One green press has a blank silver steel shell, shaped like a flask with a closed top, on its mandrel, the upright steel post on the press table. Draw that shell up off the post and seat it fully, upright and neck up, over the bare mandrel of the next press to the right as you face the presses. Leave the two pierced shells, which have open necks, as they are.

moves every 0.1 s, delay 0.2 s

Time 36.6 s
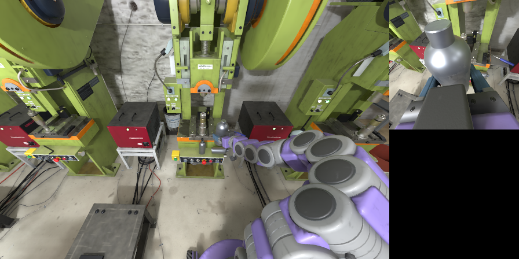C542 R535639398464542583592500540068e576570312 E500542

B551504500
B547503500
B542503499
B538503499
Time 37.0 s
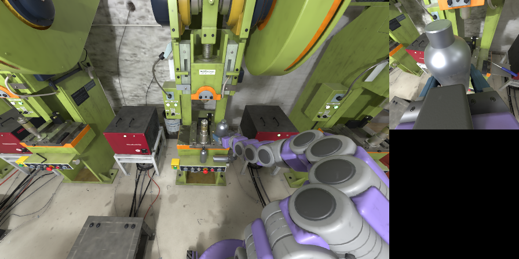C542 R535639398464542583592500540068e577570310 E500542

B533503500
B529502500
B524501500
B518501500
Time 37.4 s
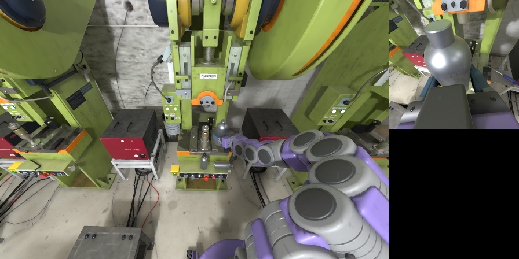C542 R535639398464542583592500540068e577570310 E500542

B513501500
B509501500
hold
hold
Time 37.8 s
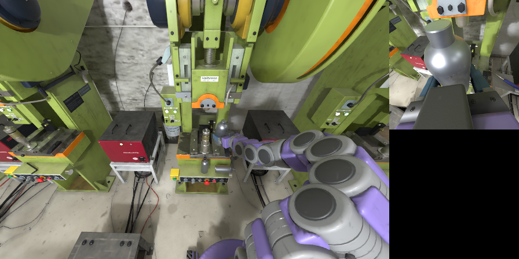C542 R535639398464542583592500540068e577570309 E500542

hold
hold
hold
R493498516
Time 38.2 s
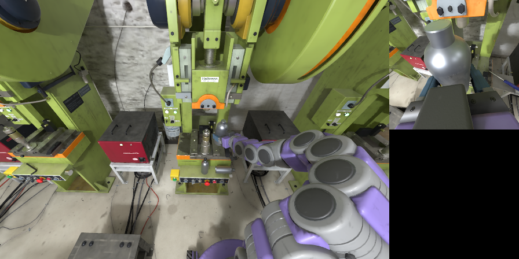C542 R535639398464542583592500540068e577570309 E500542

R487499534
R484499544
R484497541
R487495532
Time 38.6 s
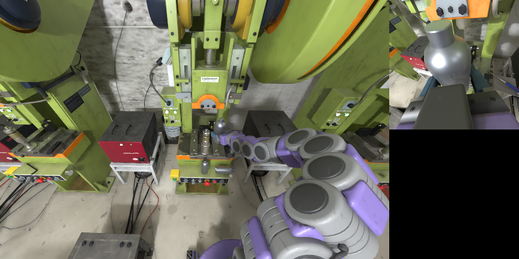C542 R531640408463543582591501541068e573574317 E500542

R491497523
R496497512
hold
R501496499
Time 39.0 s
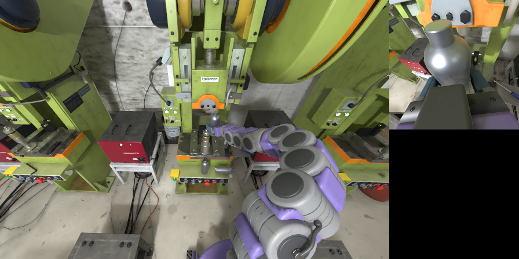C542 R526640420463543583591501540068e568577324 E500542

hold
R499500501
R496508511504500501500
R492517521508500503500
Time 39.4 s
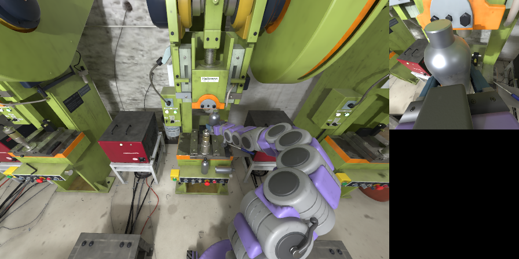C542 R527639421464542583592500540068e568577324 E500542

R490521524509500504500
R490517522510501504500
R492512516510501503500
R494510512508501503500
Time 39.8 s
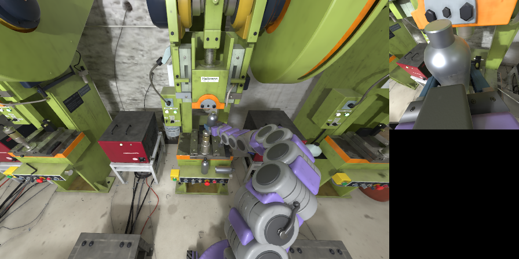C542 R523647430462532587591500540068e563589334 E500542

R497512508504500502500
R497512505
R498511502
R498510501
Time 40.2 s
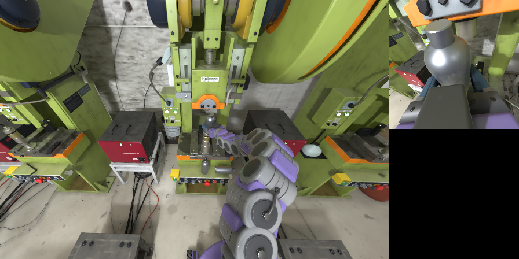C542 R521652436461523589592500540068e560597340 E500542

R498508503
R497506506
R498505506496501498500
R498506505492501496500
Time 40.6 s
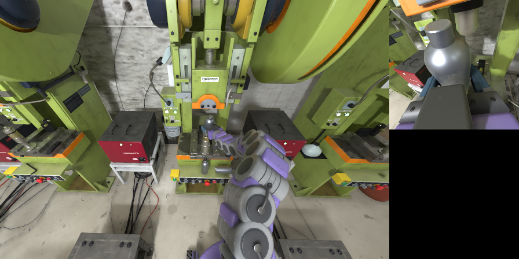C542 R520657438461523589592500540068e557600342 E500542

R498510503490500495500
R498516502489500495500
R499522501491500497500
R500527500495500498500
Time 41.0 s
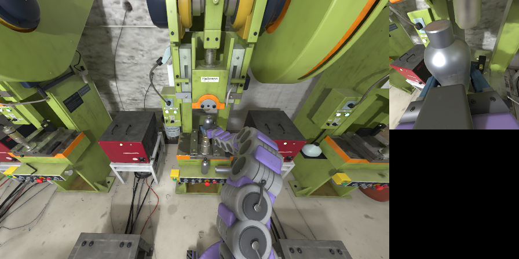C542 R519662440463535586592499540068e552597346 E500542

R500531500
R501533499
R501529498500501500500
R501527497
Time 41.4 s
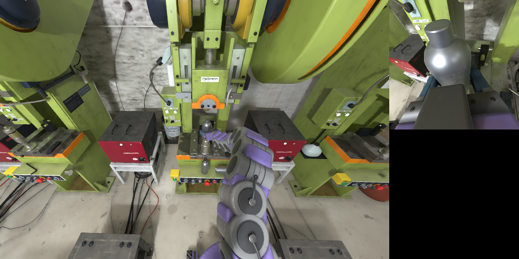C542 R518675441463542583591500540068e549605350 E500542

R501520498
R500512498
R500507498
R500504498
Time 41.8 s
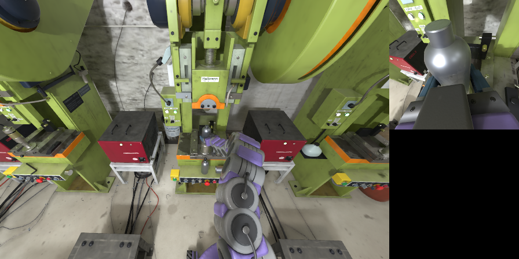C542 R519685441464542583592500540068e548612352 E500542

R501502499
hold
hold
R501500498500500500525
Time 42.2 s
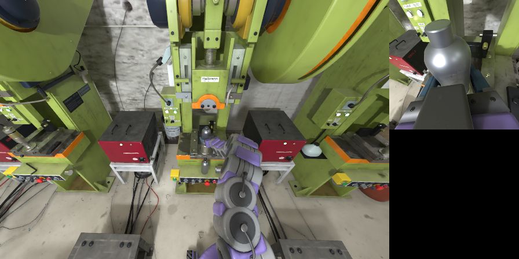C542 R519688441464542583592500540068e547614353 E500542

hold
hold
hold
hold
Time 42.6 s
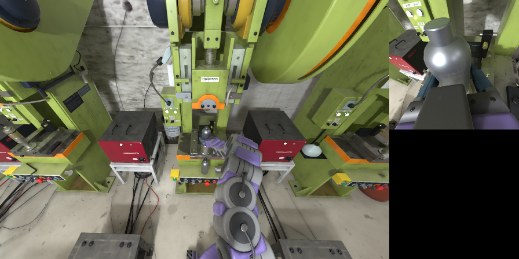C542 R519688441464542583592499540084e547614352 E500542

hold
R503498493
R509497481
R515494467e528494477
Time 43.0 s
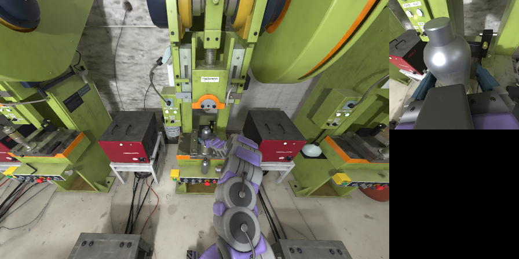C542 R519688441464542583592500540093e547614352 E500542

R520490458e540493466
R521486453e547492461
R522482453e548489464
R519478455
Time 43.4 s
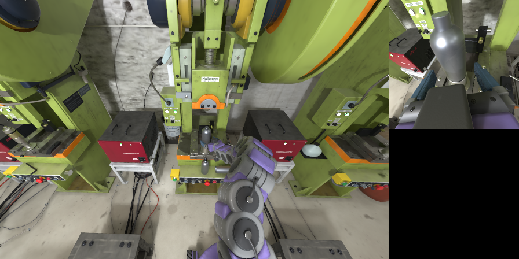C542 R525686426465543583592499539093e564611338 E500542

R518476457
R514481468
R508489484
Re495484513
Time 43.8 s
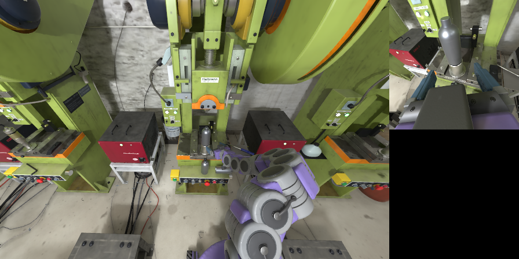C542 R533678408465542584592499539093e581608322 E500542

hold
hold
hold
hold
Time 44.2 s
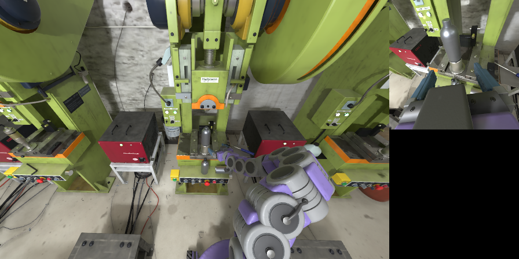C542 R534678405464543583592499540093e580604324 E500542

hold
hold
hold
hold
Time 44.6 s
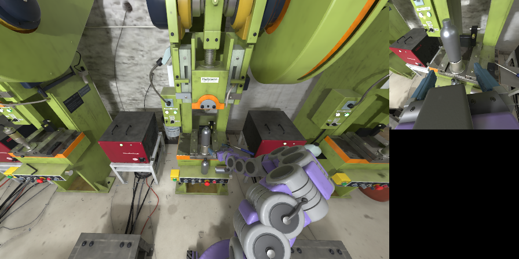C542 R534677406464542583592500540093e580604325 E500542

hold
hold
hold
hold
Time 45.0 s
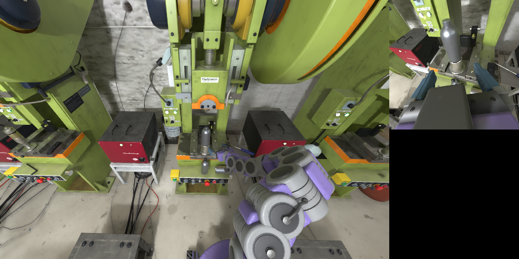C542 R534677406464542583592500540093e580604325 E500542

done
